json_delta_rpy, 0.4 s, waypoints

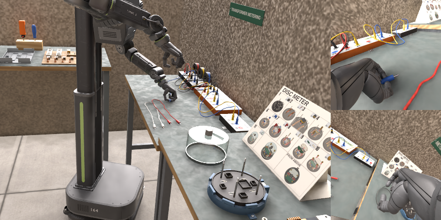R 396 -343 352, 0 0 -100, 98 17 0, 12, tips 14 22 91, 14 57 92, 5 37 62, -8 34 55, -18 33 50. L 345 143 -1, 8 -52 -85, -99 -15 0, 2, tips 15 -28 90, 15 -47 91, 5 -37 59, -8 -33 53, -18 -33 48. Base. Camera 539 -1632 731, -11 91 -40, 98 16 8

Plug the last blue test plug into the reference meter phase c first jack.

{"right": {"position": {"x": 0.0, "y": 0.0, "z": 0.1}, "thumb": {"thumb_x": 0.1, "thumb_y": -0.8, "thumb_z": -0.1}, "index": {"index_x": 0.7, "index_y": 0.0, "index_z": -0.1}, "middle": {"middle_x": 0.0, "middle_y": 0.0, "middle_z": 0.1}, "ring": {"ring_x": 0.0, "ring_y": -0.1, "ring_z": 0.0}, "little": {"little_x": 0.1, "little_y": 0.0, "little_z": 0.1}}, "left": {"position": {"x": -0.3, "y": 0.4, "z": 33.7}, "rotation": {"roll": -0.1, "pitch": 0.0, "yaw": 0.0}, "grip": 0.00, "thumb": {"thumb_x": -0.1, "thumb_y": -3.6, "thumb_z": -0.9}, "index": {"index_x": 1.0, "index_y": 3.4, "index_z": -0.9}, "middle": {"middle_x": 0.0, "middle_y": 0.0, "middle_z": -3.8}, "ring": {"ring_x": 0.0, "ring_y": 0.0, "ring_z": -1.9}, "little": {"little_x": -0.1, "little_y": 0.0, "little_z": -2.7}}, "base": {"forward": 0.1, "left": -0.1, "turn_left": 0.0}}
